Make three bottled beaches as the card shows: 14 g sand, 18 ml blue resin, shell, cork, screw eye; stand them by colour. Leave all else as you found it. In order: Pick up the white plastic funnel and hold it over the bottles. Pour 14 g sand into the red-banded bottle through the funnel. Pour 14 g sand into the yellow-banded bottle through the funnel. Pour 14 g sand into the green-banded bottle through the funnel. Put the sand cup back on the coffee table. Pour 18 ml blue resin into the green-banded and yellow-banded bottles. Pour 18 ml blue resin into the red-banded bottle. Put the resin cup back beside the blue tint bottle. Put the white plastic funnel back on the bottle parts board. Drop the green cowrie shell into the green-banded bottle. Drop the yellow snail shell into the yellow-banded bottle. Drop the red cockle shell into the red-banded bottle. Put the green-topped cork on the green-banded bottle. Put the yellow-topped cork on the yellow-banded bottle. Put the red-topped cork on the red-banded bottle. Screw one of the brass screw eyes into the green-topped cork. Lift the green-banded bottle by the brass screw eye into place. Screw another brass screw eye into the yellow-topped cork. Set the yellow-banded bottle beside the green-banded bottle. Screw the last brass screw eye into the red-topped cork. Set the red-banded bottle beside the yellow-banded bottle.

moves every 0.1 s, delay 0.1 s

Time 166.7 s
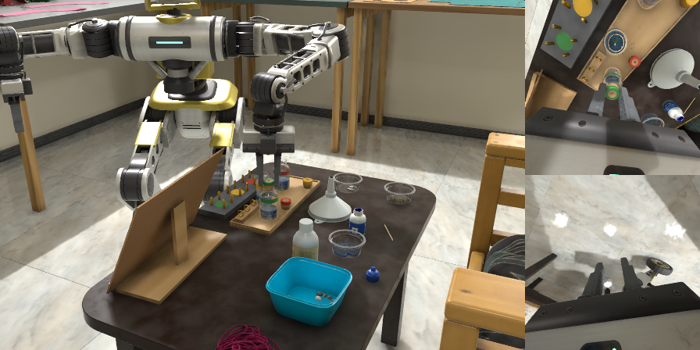C523 R344605575499600499456500590030e306565634 L500623526500600499600500496024e539556586

hold
hold
L501506501
L501504501
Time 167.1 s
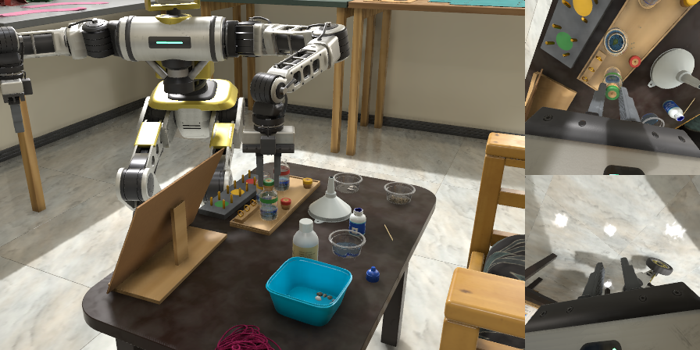C523 R344605575499600499456500590030e306565634 L500623526500600499600500496024e539556586

L500501501
L500497501
L500495501
L500494500
